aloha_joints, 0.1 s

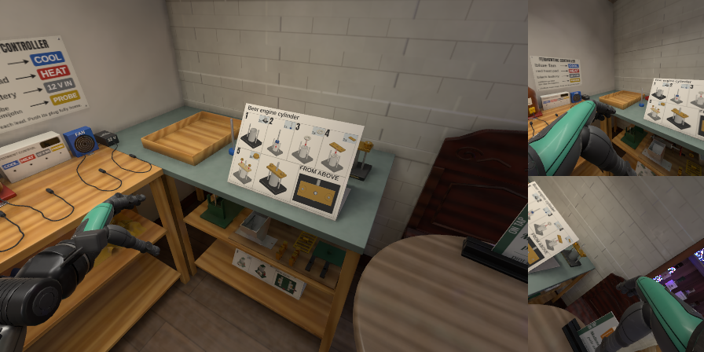R joints 86 99 -59 130 62 -72 43, 449 -415 378, 27 -23 -94, 94 -17 31, 96, tips 15 -12 123, 21 106 124, 4 106 125, -13 107 122, -28 104 102. L joints -9 10 12 137 20 -50 36, 485 249 204, 61 -41 -67, -78 -48 -41, 96, tips 15 12 123, 21 -106 124, 4 -106 125, -13 -107 122, -28 -104 102. Torso joints 273. Base. Head 2 29. Camera 133 2 566, 82 2 -57, 3 -100 0
[-0.163, 0.172, 0.213, 2.383, 0.344, -0.871, 0.623, 1.00, 0.015, 0.012, 0.123, 0.021, -0.106, 0.124, 0.004, -0.106, 0.125, -0.013, -0.107, 0.122, -0.028, -0.104, 0.102, 1.510, 1.729, -1.025, 2.262, 1.074, -1.250, 0.747, 1.00, 0.015, -0.012, 0.123, 0.021, 0.106, 0.124, 0.004, 0.106, 0.125, -0.013, 0.107, 0.122, -0.028, 0.104, 0.102, 0.273, 0.000, 0.000, 0.000, 0.027, 0.508]

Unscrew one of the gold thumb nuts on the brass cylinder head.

[-0.167, 0.172, 0.215, 2.387, 0.346, -0.870, 0.623, 1.00, 0.015, 0.012, 0.123, 0.021, -0.106, 0.124, 0.004, -0.106, 0.125, -0.013, -0.107, 0.122, -0.028, -0.104, 0.102, 1.511, 1.733, -1.024, 2.266, 1.076, -1.250, 0.747, 1.00, 0.015, -0.012, 0.123, 0.021, 0.106, 0.124, 0.004, 0.106, 0.125, -0.013, 0.107, 0.122, -0.028, 0.104, 0.102, 0.273, 0.038, 0.029, 0.048, 0.027, 0.508]
